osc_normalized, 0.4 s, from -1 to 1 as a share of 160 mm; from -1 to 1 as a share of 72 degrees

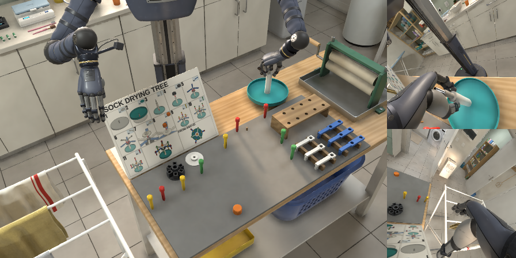R 546 -240 1195, 0 0 -100, 100 0 0, 96, tips 15 -12 123, 21 106 124, 4 106 125, -13 107 122, -28 104 102. L 205 435 990, -1 0 -100, 44 90 0, 23, tips 17 -27 124, 24 -65 125, 7 -66 125, -9 -41 56, -22 -42 51. Base. Camera 1489 -5 1984, -71 5 -71, 12 99 -5

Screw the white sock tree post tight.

[0.000, 0.000, 0.000, 0.000, 0.000, 0.000, -1.00, 0.000, 0.000, 0.000, 0.000, 0.000, 0.000, 0.000, 0.000, 0.000, 0.000, 0.000, 0.000, 0.000, 0.000, 0.000, -0.008, -0.009, -0.005, -0.001, -0.003, 0.535, 0.33, -0.009, 0.012, 0.000, -0.002, -0.027, -0.002, 0.000, -0.023, 0.005, -0.004, 0.011, 0.031, 0.004, 0.016, 0.025, 0.001, 0.000, -0.001]
